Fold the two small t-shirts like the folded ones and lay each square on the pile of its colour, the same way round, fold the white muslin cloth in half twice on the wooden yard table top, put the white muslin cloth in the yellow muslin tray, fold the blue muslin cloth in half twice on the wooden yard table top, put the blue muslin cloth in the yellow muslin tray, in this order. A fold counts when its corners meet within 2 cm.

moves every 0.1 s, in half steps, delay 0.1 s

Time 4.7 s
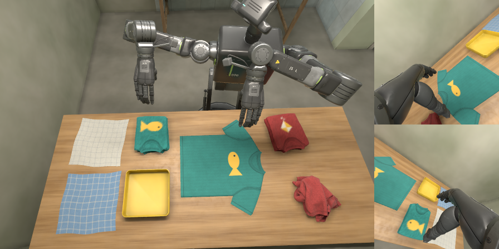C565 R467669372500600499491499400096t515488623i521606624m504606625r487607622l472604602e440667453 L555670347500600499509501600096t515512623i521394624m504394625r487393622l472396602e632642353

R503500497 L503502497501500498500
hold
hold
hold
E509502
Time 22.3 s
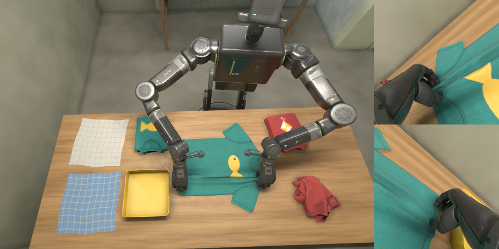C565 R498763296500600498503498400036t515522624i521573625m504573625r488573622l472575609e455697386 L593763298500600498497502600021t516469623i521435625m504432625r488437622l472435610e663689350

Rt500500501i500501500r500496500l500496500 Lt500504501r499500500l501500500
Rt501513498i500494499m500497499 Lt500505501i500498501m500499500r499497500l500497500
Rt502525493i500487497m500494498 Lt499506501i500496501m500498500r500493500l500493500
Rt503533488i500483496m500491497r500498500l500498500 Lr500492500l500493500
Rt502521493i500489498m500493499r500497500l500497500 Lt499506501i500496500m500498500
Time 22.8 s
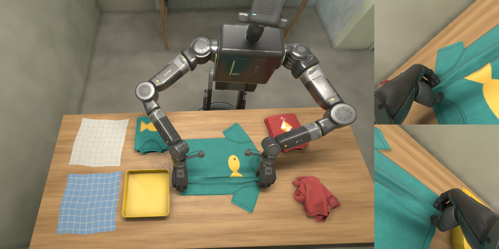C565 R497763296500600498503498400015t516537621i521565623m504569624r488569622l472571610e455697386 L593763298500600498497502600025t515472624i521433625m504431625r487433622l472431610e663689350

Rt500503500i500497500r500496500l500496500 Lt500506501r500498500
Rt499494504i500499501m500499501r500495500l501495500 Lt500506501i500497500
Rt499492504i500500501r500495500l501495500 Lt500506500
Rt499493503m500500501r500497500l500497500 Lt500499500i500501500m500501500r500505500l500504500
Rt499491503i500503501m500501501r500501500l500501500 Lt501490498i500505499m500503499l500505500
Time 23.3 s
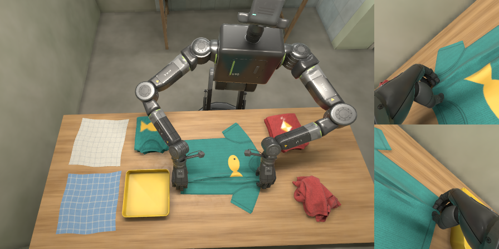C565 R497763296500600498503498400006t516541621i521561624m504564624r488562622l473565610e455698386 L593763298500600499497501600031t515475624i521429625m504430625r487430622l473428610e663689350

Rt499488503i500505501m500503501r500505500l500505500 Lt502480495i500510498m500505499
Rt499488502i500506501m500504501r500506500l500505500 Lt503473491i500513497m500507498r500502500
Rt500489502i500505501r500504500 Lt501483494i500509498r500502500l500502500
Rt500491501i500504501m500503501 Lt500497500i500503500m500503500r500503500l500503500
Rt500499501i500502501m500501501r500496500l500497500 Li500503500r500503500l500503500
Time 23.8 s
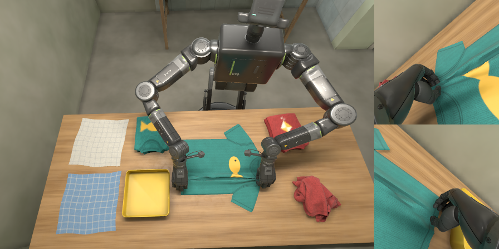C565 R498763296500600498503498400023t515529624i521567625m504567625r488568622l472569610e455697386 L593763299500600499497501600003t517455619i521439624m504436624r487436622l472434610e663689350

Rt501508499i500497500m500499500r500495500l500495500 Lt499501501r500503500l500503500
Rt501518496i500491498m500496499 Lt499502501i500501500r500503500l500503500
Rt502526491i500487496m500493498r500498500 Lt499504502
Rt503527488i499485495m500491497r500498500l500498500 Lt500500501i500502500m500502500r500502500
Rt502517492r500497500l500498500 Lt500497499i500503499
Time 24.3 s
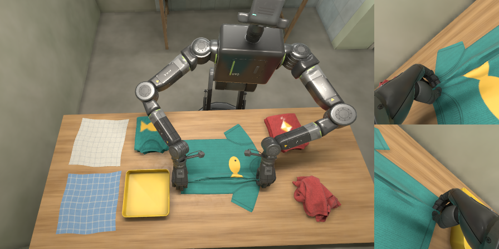C565 R497763296500600498503498400001t516545620i521560624m504563624r488563622l472564610e455698386 L593763298500600498497502600005t516459622i521439624m504437624r487440622l472438610e663689350

Rt503517491i499488495m500494498l500498500 Lt501487495i500508498m500505499r500501500l500501500
Rt503518490i500486495m500494498r500497500l500498500 Lt502483492i499511496m500506498r500501500l500502500
Rt503519490m500493498l500498500 Lt502479489i499513495m500507497r500501500
Lt503478488i499514494m500507497r500502500
Rt503519490i499485495r500499500l500498500 Lt503478488
Rt503520490i499484495m501494498r500498500 Li500515494l500501500
Ri499484494m501493498 Lt503478488m500507497
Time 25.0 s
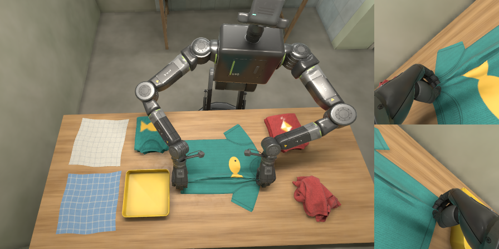C565 R497763296500600498503498400000t516546620i521560624m504559623r488558622l472560610e455698386 L593763299500600498498502600000t516455621i520440624m504440624r487443622l472440610e663689350

Rt503521489i499483494l501499500
Rr500499500l500498500 Lt503477488
Rm500492497r500499500 Li499516494r500501500
Rt503522488i500482493
Rr500499500 Lm501508497l500501500
Rr500499500
Rl501499500
Rt502523488r500499500 Li499517494
hold
Rm500493497 Lt502476488m500508497r500501500
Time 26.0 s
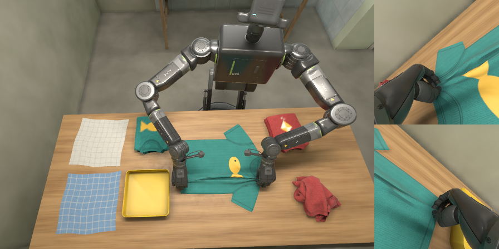C565 R497763296500600498503498400000t517547621i523560625m504557624r488555622l473557610e455698386 L593763299500600498497502600000t517455621i522441625m504441624r487444622l472442609e663689350

Ll500501500
Ri497481493 Li498517493m500509497
R502498502r500499500 L500498502t502475487i498518493r500501500l500501500
R502494500l500499500 L500494500l500501500
R500488500t503523487m501493497 L502488500r500501500
R500478502i500480492 L502480502i498519492m501509496r500501500l500501500
R500470502 L500472502t502475486r500501500
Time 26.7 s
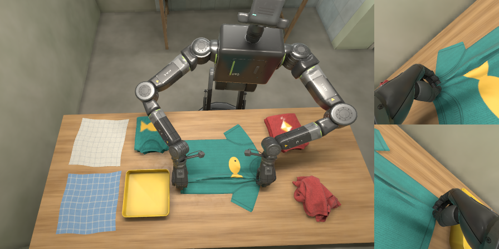C565 R497762296500600498503498400000t516547621i520560626m503556624r488554622l473556610e455697386 L593762298500600499498501600000t517455622i521440625m504442625r487446622l472444609e663688350

R502464502 L500466502
R502462500t503524487 L500462502
R502464502 L502462500e502476500
R500466502 L502466500e502476500
R500470500r500499500l500499500 L500470502
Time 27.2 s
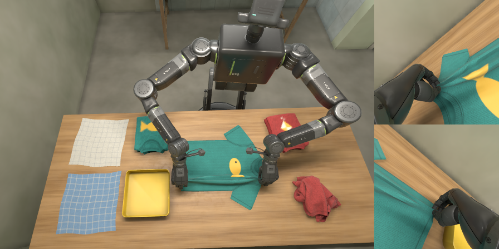C565 R498754296500600498503498400000t516547621i521560626m503556624r488554622l473556610e454694387 L593754298500600498497502600000t515454622i518440625m505443625r487446622l472444609e664684351

R500476500e499484496 L500478502
R502480502 L502482500
R500486502 L502488502
hold
hold
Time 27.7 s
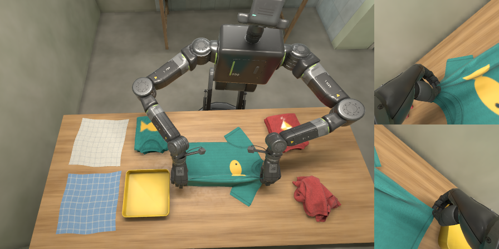C565 R497749295500600498503498400000t516547621i521560626m503556624r488553622l473555610e453691387 L593749298500600499498501600000t515454622i518440625m505443625r487446622l472444609e665681351

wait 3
L502498502
hold
hold
R502486502 L502486502
R502474502498500500500 L502474502498500500500
R500466502 L502468502
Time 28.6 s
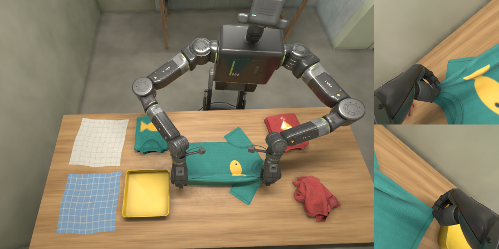C565 R498747295500600498503498400000t516547621i521560626m503556624r488553622l473555610e453691387 L593747298500600498497502600000t515454622i518440625m505443625r487446622l472444609e665680351

R500466502498500500500 L502468502498500498500
R500464500498500500500 L502466500498500498500
R500464498498500500500 L502464500496500501500
R500462498496500499500 L504462499496500501500e503476503
R502460498 L503460497
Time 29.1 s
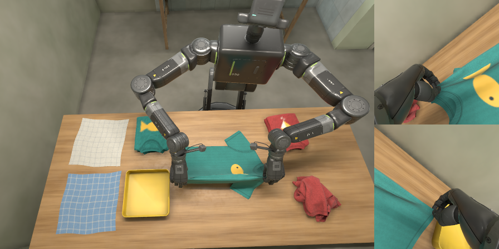C565 R497739295500600496503496400000t516547621i521560626m503556624r488553622l473555610e453688387 L593739298500600496497504600000t515454622i518440625m505443625r487446622l472444609e666677351

R500456498496500501500 L502456498496500499500
R499456496496500501500 L502456498
R501452496494500499500 L503452495494500499500
R501450494494500499500 L505450493494500499500
R501448494494500499500 L505448493494500499500
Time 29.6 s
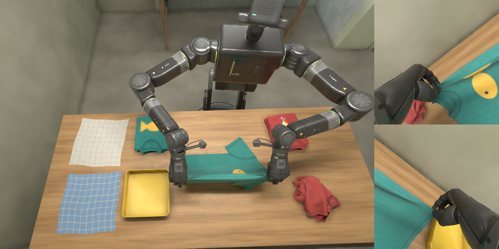C565 R497727293501600491503491400000t516547621i521561626m503556624r488553622l473555610e452685388 L593727296500600492497508600000t515454622i518440625m505443625r487446622l472444609e667671352

R502448491494500499500 L504448491492500502500
R502446489492500500500 L504448491492500500500e503476505
R502446489492500502500e503478495 L504448489492500500500e499474504
R501446487490500500500i499479492m501492497 L501448487492500500500e497476503
R502446483490500500500 L502448483490500500500
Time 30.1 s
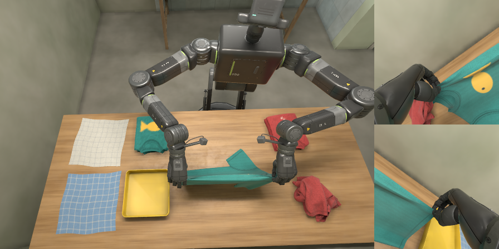C565 R497714290500599485503485401000t516547621i521561626m503556624r488553622l473555610e452681387 L594714293500599485497515599000t515454622i518440625m505443625r487446622l472444609e668665354

R501450479490500500500 L504448481490500500500
R503450477490500500500t503525486 L505448476490500500500
R504448472487500499500r500499500 L504450472487500499500
R504450470487500499500l500499500 L504452470487500499500
R501454469488500501500m501492496 L503454469487500499500
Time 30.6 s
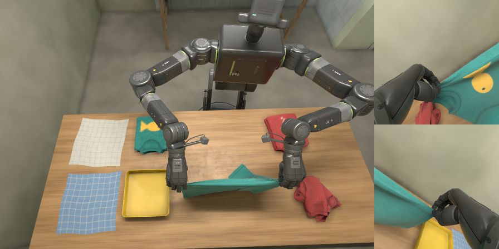C565 R497701283501597475503475403000t517547621i522560626m504556625r488552622l473555610e454677384 L594701286501597475498525597000t515454622i518440625m505443625r487446622l472444609e667661354

R501456467488500501500 L503456467488500501500e490482500
R503458467487500499500 L503458467488500501500e489488498
R503462467487500499500 L503462467487500499500e489494496
R503464467488502501500 L505466466487500499500e489494496
R503466469488502501500 L505468468488500501500
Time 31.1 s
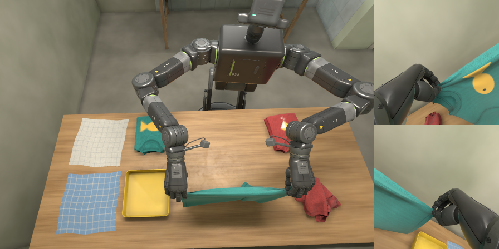C565 R498690273502594465503465406000t517547621i522560626m504556625r488552622l473554609e458675380 L595690276501594465498535594000t515454622i518440625m505443625r487447622l472444609e664658354

R504468470488500501500 L504470470488498501500
R502470471490500500500 L504472470490500500500
R502474471490500500500 L504474472490500500500
R502476473490500500500 L504476472490500500500
R503478475490500500500e515492486 L503478475490500500500
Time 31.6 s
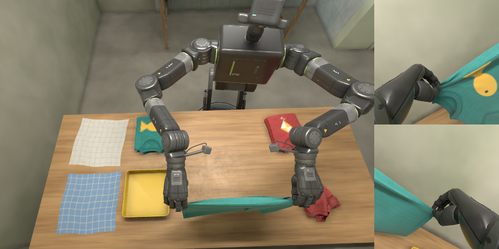C565 R498683264501590457503457410000t517547621i522560626m504556625r488552622l473554609e463673376 L595684267501590457498543590000t515454621i518440625m505443625r487447622l472444609e662657353

R503480477492500500500 L503480477492500500500
R501482477492500500500 L503480479492500500500
R501482479492500500500 L501482479492500500500
R502488489 L501488487
R502494498
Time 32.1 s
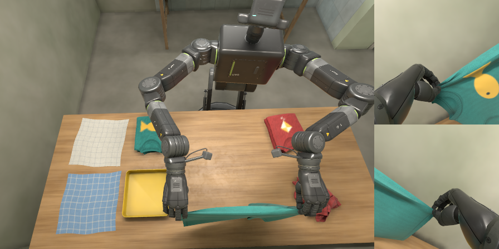C565 R498679257501587451503451413000t517548621i522561626m504556625r488552622l473554609e467672372 L595679260501587451498549587000t515454621i518440625m505443625r487447622l472444609e660657352

hold
hold
hold
hold
hold
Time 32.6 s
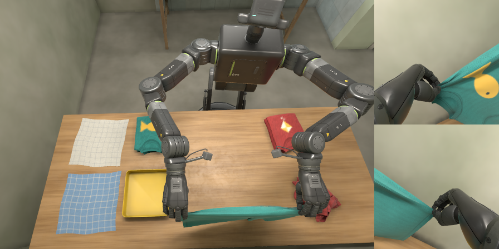C565 R498679257501587450503450413000t517548621i522561626m504556625r488552622l473554609e467672372 L595679260501587450498550587000t515454621i518440625m505443625r487447622l472444609e659657352

hold
hold
hold
hold
hold
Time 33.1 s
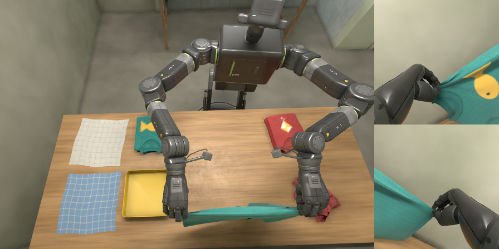C565 R498679257501587450503450413000t517548621i522561626m504556625r488552622l473554609e467672372 L595679260501587451498549587000t515454621i518440625m505443625r487447622l472444609e659657352

hold
hold
hold
hold
hold
hold
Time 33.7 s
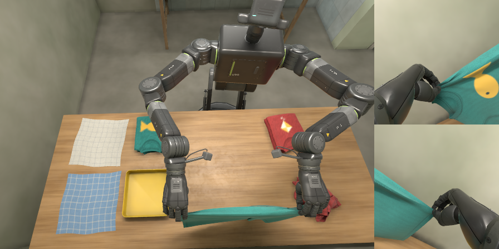C565 R498679257501587450503450413000t517548621i522560626m504556625r488552622l473554609e467672372 L595679260501587451498549587000t515454621i518440625m505443625r487447622l472444609e659657352

hold
hold
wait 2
R502498491496500499500 L502500491496500499500
R501500479 L503502479494500499500e488502494
R503504477496500499500 L503504475
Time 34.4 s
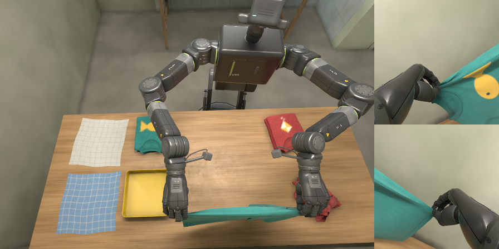C565 R498679256502586449503449414000t517548621i522561626m504556625r488552622l473554609e467672372 L595679259501586450498550586000t515454621i518440625m505443625r487447622l472444609e659657352

R502504481494500501500 L503502479496500501500
R503504485 L503504485496500501500
R502502489496500501500 L502502491496500499500
R501502494 L503502493496500499500
R502502498498500498500 L501504496
